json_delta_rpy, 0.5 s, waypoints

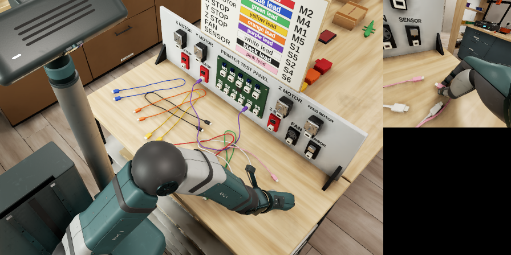R 267 547 16, -27 42 -86, 85 53 0, 4, tips 14 29 125, 17 51 125, 6 44 67. Base. Camera 420 3 1009, -43 44 -78, 72 69 -1

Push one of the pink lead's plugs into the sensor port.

{"arm": {"position": {"x": 15.8, "y": 5.4, "z": -10.8}, "rotation": {"roll": 18.8, "pitch": 10.8, "yaw": -11.8}, "grip": 0.00, "thumb": {"thumb_x": 1.7, "thumb_y": 12.0, "thumb_z": -2.6}, "index": {"index_x": 0.3, "index_y": -2.4, "index_z": -1.2}, "middle": {"middle_x": 0.0, "middle_y": 0.0, "middle_z": 0.2}}}
